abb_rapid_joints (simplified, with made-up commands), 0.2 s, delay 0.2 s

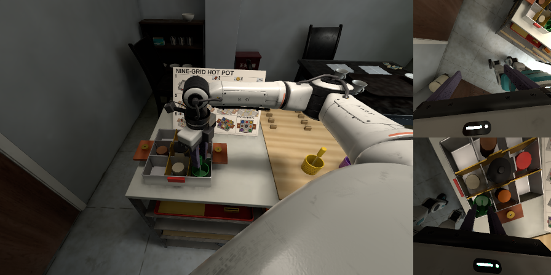R joints 72 49 -78 107 -101 92 33, 443 -227 112, 0 0 -100, 39 -92 0, 32. L joints -1 130 40 100 -40 111 -145, 301 321 497, 0 0 -100, 0 -100 0, 128. Torso joints 400. Base. Head -34 45. Camera 137 -46 572, 59 -40 -70, -57 -82 0
T_ROB_R: MoveAbsJ [72.5,49.3,-77.6,106.6,-101.3,92.5,32.8], v10, fine, tool0;
T_ROB_R: g_MoveTo 32.1;
T_ROB_L: MoveAbsJ [-1.2,130.1,40.1,100.0,-39.9,110.9,-144.5], v10, fine, tool0;
T_ROB_L: g_MoveTo 128.0;
Set_torso [400.3];
Set_base [0.0,0.0,0.0];
Set_head [-34.5,44.7];

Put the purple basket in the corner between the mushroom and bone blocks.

T_ROB_R: MoveAbsJ [74.7,49.8,-76.1,107.6,-98.8,95.2,33.1], v150, fine, tool0;
Set_base [-0.1,0.0,0.0];
Set_head [-34.4,44.7];
